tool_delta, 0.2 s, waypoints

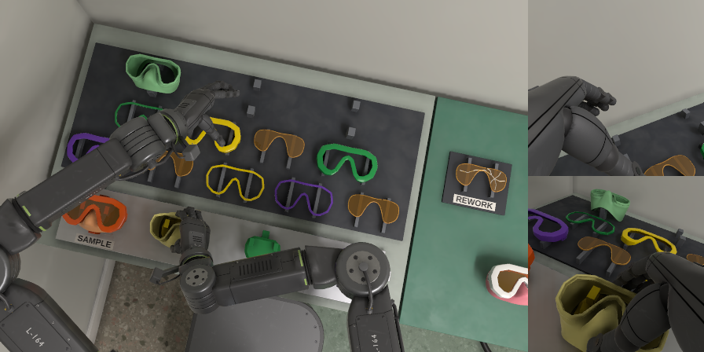R -174 1077 34, -45 89 8, 18 0 98, 60, tips 13 3 105, 17 74 106, 3 75 105, -10 76 102, -23 77 91. L -57 909 245, 59 81 -6, -24 11 -96, 81, tips 13 11 103, 17 -88 105, 4 -90 105, -10 -90 102, -23 -88 86. Base. Camera 1146, 1 99 14, 100 -1 0

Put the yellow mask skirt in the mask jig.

R500500500500500500486t500499500i500499500m500499500r500500501l500501500 L500500500500500500500t500500500i500499500m500500500r500500500l500500501 B500500500
